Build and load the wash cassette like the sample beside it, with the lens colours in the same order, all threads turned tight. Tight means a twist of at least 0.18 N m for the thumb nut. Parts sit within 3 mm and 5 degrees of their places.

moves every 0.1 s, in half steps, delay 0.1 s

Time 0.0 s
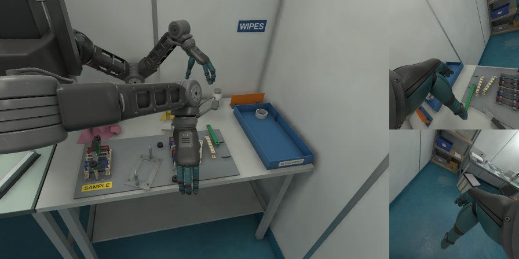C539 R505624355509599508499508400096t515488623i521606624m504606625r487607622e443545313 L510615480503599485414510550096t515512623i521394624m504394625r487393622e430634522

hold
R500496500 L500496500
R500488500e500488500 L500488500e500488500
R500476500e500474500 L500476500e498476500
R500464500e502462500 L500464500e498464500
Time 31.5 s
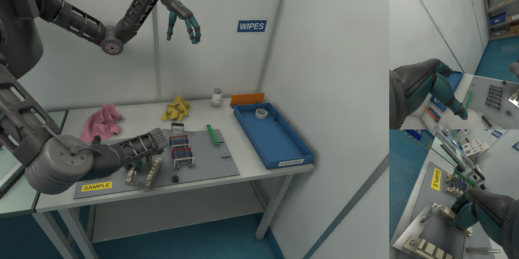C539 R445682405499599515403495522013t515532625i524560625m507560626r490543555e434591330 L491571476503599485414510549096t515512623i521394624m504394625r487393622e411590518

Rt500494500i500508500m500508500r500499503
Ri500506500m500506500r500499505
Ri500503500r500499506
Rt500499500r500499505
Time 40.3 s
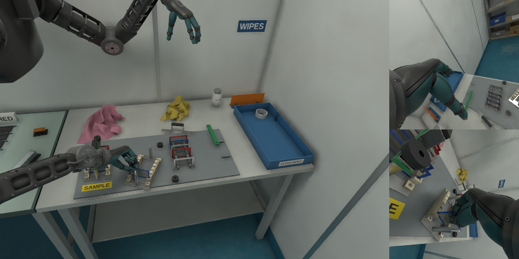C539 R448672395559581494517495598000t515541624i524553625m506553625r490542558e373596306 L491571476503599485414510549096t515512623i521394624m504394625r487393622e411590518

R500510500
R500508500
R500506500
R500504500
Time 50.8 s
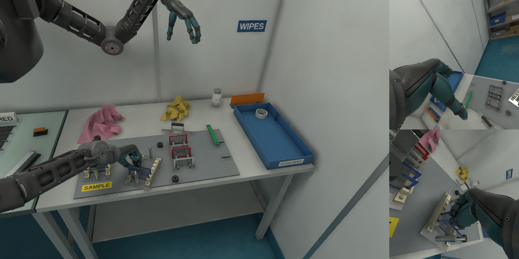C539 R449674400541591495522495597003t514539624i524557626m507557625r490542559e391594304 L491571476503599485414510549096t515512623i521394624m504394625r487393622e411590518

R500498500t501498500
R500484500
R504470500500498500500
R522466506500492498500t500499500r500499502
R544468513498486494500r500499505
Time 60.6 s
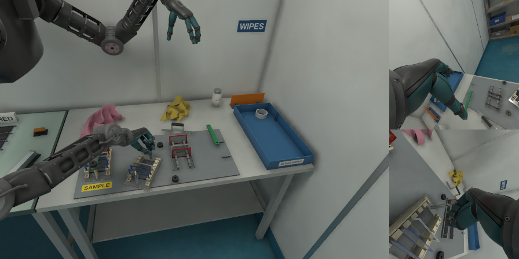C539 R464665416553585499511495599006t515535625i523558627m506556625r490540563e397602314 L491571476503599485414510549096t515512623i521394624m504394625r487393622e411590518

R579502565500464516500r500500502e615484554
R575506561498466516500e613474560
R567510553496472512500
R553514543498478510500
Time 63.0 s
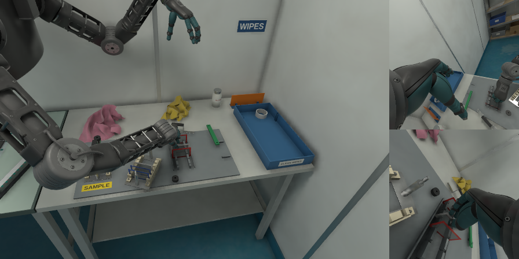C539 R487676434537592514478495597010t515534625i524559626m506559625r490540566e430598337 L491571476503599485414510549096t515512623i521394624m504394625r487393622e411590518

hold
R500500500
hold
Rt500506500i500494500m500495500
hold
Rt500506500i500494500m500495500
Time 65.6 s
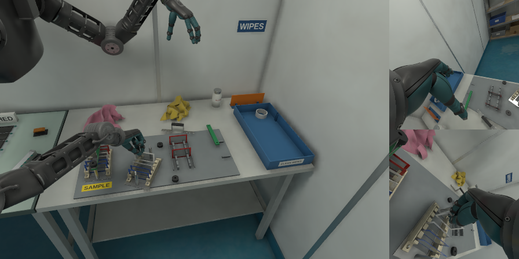C539 R452665410540592495520496598000t515541625i524552625m506554625r490542558e397596309 L491571476503599485414510549096t515512623i521394624m504394625r487393622e411590518

hold
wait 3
R502500502
hold
hold
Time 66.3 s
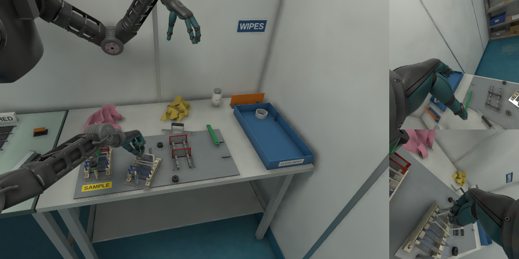C539 R452665410540591495520496598000t515541625i524552625m506553625r490542558e397597309 L491571476503599485414510549096t515512623i521394624m504394625r487393622e411590518

hold
R500500498502504498500
R498502496504510494500
R496506496504510494500
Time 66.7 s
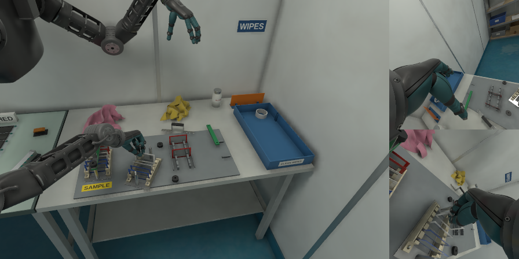C539 R452665410541591495522495597000t515541625i524552625m506554625r490542558e396597309 L491571476503599485414510549096t515512623i521394624m504394625r487393622e411590518

R498510496
R502510498
R502510500t502508497
R498512502
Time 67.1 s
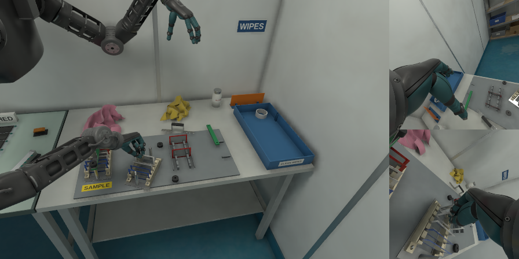C539 R452667409543590495525493597000t515541625i524552625m506553625r490542558e392599310 L491571476503599485414510549096t515512623i521394624m504394625r487393622e411590518

R498512500
R500510498
R500510498
R500512500
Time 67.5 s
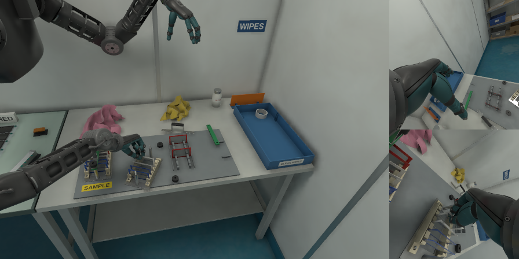C539 R451670409543590495525493597000t515541625i524552625m506553625r490542558e391600310 L491571476503599485414510549096t515512623i521394624m504394625r487393622e411590518

R500512500
R500510500
R500510500
R500508500
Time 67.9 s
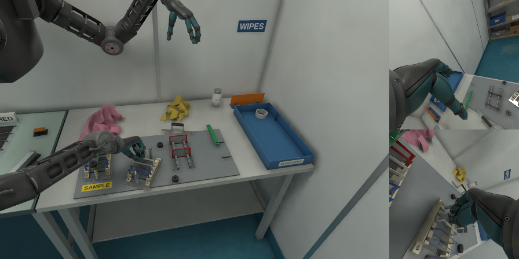C539 R451672409543590495525493597000t515541625i524552626m506553625r490542558e391600311 L491571476503599485414510549096t515512623i521394624m504394625r487393622e411590518

R500506500
R500504500
R500504500
R500504500
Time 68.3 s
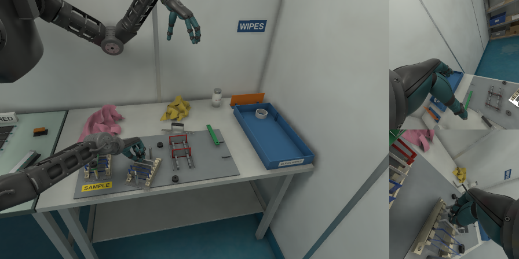C539 R451673409543590495525493597000t515541625i524552625m506553625r490542558e391601312 L491571476503599485414510549096t515512623i521394624m504394625r487393622e411590518

R500504500
hold
R500502500
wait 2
Rt501506498i499497499m500497499
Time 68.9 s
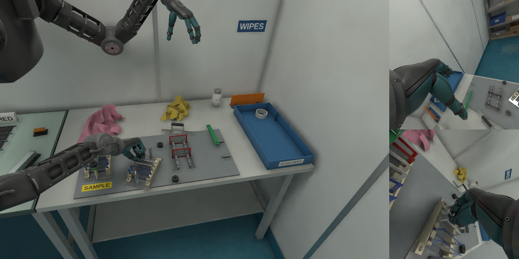C539 R451674409543590495525493597000t515541625i525553626m507554625r490542558e390601312 L491571476503599485414510549096t515512623i521394624m504394625r487393622e411590518

Rt500502500i500499500m500499500
Rt500499500i500501500m500501500
Rt500497500i500503500m500503500
Rt500497500i500504500m500504500
R500500500i500503500m500503500
Rm500501500
Rt501498500m500499500
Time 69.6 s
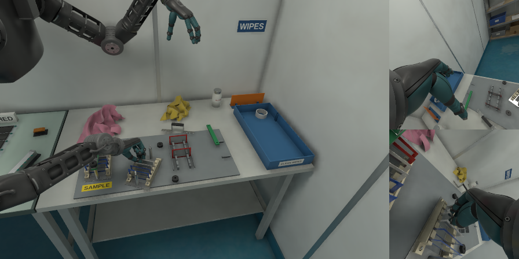C539 R451674409543590495525493597003t515539625i525556626m507557625r490542558e390601312 L491571476503599485414510549096t515512623i521394624m504394625r487393622e411590518

R500498500t501497500
R500484500
R502470500t500497500
R516460506500496498500t500499500r500499502
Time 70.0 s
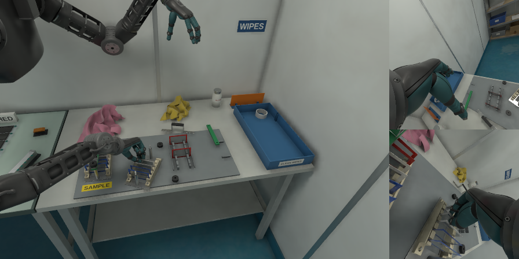C539 R451673409543590495525493597004t516537624i525557626m507557625r490542558e391601312 L491571476503599485414510549096t515512623i521394624m504394625r487393622e411590518

R534458518500488496500t499500500r500499504
R556468529498478494500t499501500i499500500r500499505
R575482539496470492500r500499505
R583492543498468490500
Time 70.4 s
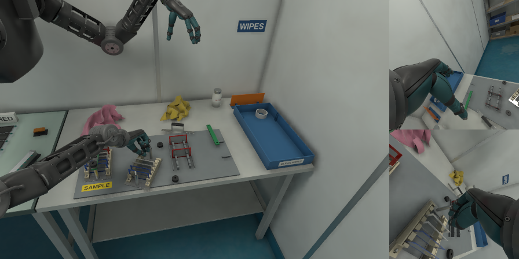C539 R458665413546589498516494598005t515536624i524557626m507556625r490541562e400598311 L491572476503599485414510549096t515512623i521394624m504394625r487393622e411590518

R581498543498468492500
R577506541498468492500r500500501
R575510539500470492500
R562516531500474492500
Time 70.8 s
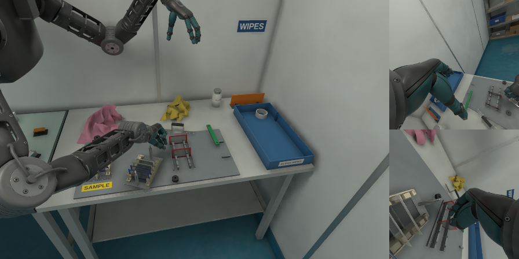C539 R477665422550586508492495600005t515537624i524557626m507556625r490540565e422593318 L491571476503599485414510549096t515512623i521394624m504394625r487393622e411590518

R548520523500480494500
R530522514500488498500
R514520506
hold
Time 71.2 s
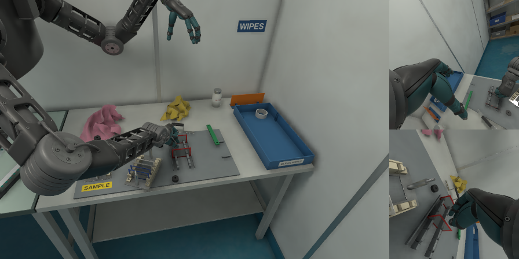C539 R488669427552584516477496597005t515537624i524557626m507556625r490540566e437585327 L491571476503599485414510549096t515512623i521394624m504394625r487393622e411590518

R498504500500500500500
hold
hold
R500508498t500498500i500503500m500503500
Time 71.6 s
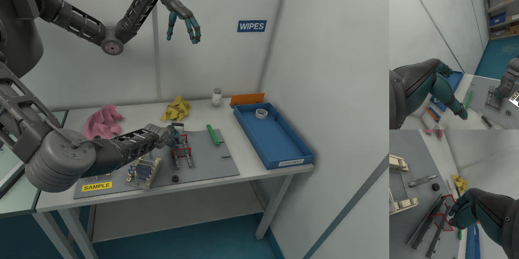C539 R488670428552584516477496597005t515537624i524557626m507556625r490540566e437585328 L491571476503599485414510549096t515512623i521394624m504394625r487393622e411590518

R502518498502500498500
R502524498t500498500
R500524500
R500520500
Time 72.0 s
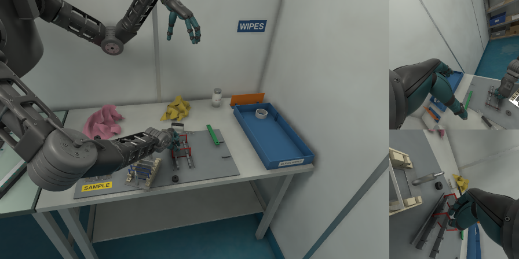C539 R489674427553583517477495597009t515535624i524559626m507559625r490540566e438585329 L491571476503599485414510549096t515512623i521394624m504394625r487393622e411590518

R502514500
hold
hold
hold
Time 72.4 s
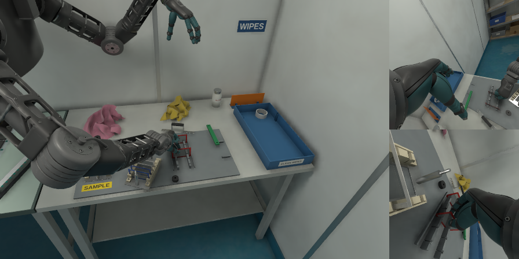C539 R489677427553583517477495597010t515534624i524560626m507559625r490540566e439585331 L491571476503599485414510549096t515512623i521394624m504394625r487393622e411590518

Rt500506500i500494500m500495500
hold
Rt500506500i500493500m500495500
Rt500504500m500497500
R500498500t501504498i499498499m499498499r500500499
